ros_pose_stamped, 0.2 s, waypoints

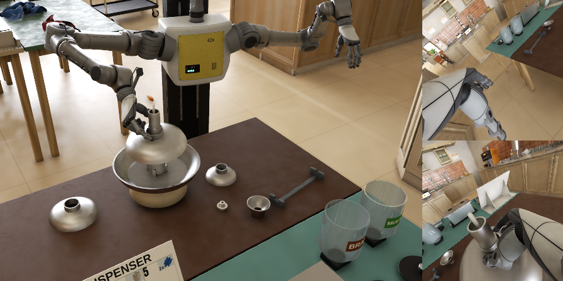R 655 -353 261, 44 65 -62, 76 -64 -13, 33, tips 13 17 134, 17 84 135, 7 49 67, -11 47 60. L 386 575 293, 0 0 -100, -100 0 0, 104, tips 9 10 133, 25 -112 135, 7 -113 135, -11 -113 131. Base. Camera 1855 -613 1022, -78 30 -55, 35 94 2
right_pose: {position: {x: 0.6545, y: -0.3529, z: 0.2613}, orientation: {x: -0.827, y: -0.355, z: -0.368, w: 0.235}}
right_gripper: {position: 0.0334}
right_thumb: {thumb_x: 0.0130, thumb_y: 0.0166, thumb_z: 0.1338}
right_index: {index_x: 0.0172, index_y: 0.0835, index_z: 0.1353}
right_middle: {middle_x: 0.0070, middle_y: 0.0489, middle_z: 0.0674}
right_ring: {ring_x: -0.0109, ring_y: 0.0469, ring_z: 0.0603}
left_pose: {position: {x: 0.3860, y: 0.5752, z: 0.2927}, orientation: {x: 0.707, y: -0.707, z: 0.000, w: 0.001}}
left_gripper: {position: 0.1037}
left_thumb: {thumb_x: 0.0088, thumb_y: 0.0099, thumb_z: 0.1331}
left_index: {index_x: 0.0249, index_y: -0.1125, index_z: 0.1348}
left_middle: {middle_x: 0.0065, middle_y: -0.1125, middle_z: 0.1353}
left_ring: {ring_x: -0.0113, ring_y: -0.1132, ring_z: 0.1313}
base: {forward: 0.0000, left: 0.0000, turn_left: 0.000}

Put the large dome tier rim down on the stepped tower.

right_pose: {position: {x: 0.6553, y: -0.3547, z: 0.2565}, orientation: {x: -0.830, y: -0.347, z: -0.359, w: 0.249}}
right_gripper: {position: 0.0187}
right_thumb: {thumb_x: 0.0150, thumb_y: 0.0456, thumb_z: 0.1277}
right_index: {index_x: 0.0201, index_y: 0.0547, index_z: 0.1280}
right_middle: {middle_x: 0.0071, middle_y: 0.0481, middle_z: 0.0680}
right_ring: {ring_x: -0.0109, ring_y: 0.0470, ring_z: 0.0603}
left_pose: {position: {x: 0.3861, y: 0.5760, z: 0.2923}, orientation: {x: 0.707, y: -0.707, z: 0.000, w: 0.001}}
base: {forward: -0.0001, left: 0.0008, turn_left: 0.000}
